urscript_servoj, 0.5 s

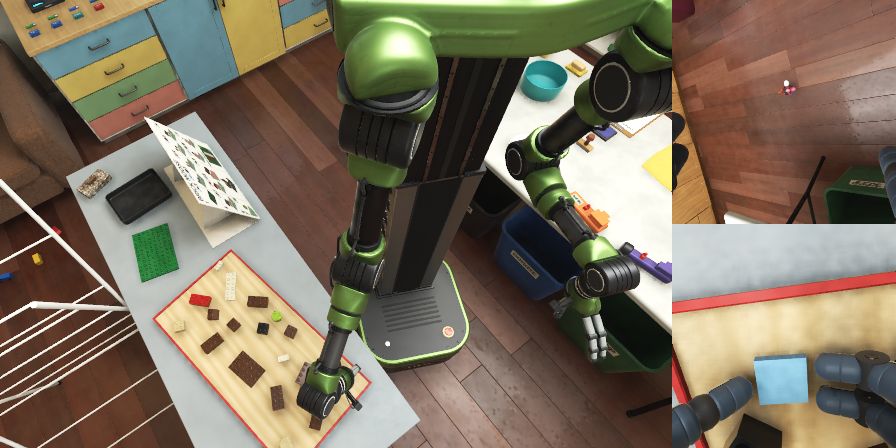R joints 33 10 50 15 -98 20, 356 -362 790, -1 2 -100, 56 -83 -2, 37, tips 0 -28 130, 12 26 131, -12 26 131. L joints 3 -24 126 0 -109 0, 370 235 1032, 55 3 -84, -83 -5 -55, 126, tips 0 75 145, 12 -74 147, -12 -73 147. Torso joints 839. Base. Camera 526 -363 2107, -47 6 -88, 18 98 -3
servoj([0.5730, 0.1707, 0.8684, 0.2684, -1.7109, 0.3481]) # right
rq_move(180) # right
set_thumb([0.000, -0.028, 0.130]) # right
set_index([0.012, 0.026, 0.131]) # right
set_middle([-0.012, 0.026, 0.131]) # right
servoj([0.0509, -0.4161, 2.1981, 0.0007, -1.8981, 0.0035]) # left
rq_move(0) # left
set_thumb([0.000, 0.075, 0.145]) # left
set_index([0.012, -0.074, 0.147]) # left
set_middle([-0.012, -0.073, 0.147]) # left
set_torso([0.839])
set_base([0.000, 0.000, 0.0000])

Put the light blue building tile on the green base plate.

servoj([0.5750, 0.1697, 0.8731, 0.2672, -1.7154, 0.3473]) # right
rq_move(198) # right
set_thumb([0.000, -0.023, 0.130]) # right
set_index([0.012, 0.021, 0.131]) # right
set_middle([-0.012, 0.021, 0.131]) # right
set_base([0.000, 0.000, 0.0003])
